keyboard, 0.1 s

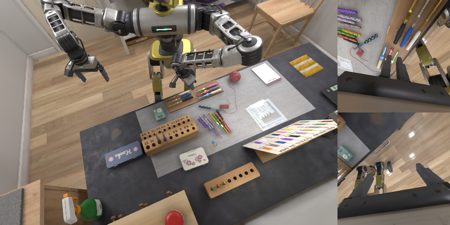R -419 581 525, 0 100 0, -100 0 6, 110. L 52 733 558, 31 95 4, -51 14 85, 14. Base. Camera 835, -9 87 48, 99 10 0

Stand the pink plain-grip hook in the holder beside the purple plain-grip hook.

L> d7 f12 w6 i3 e2 l2
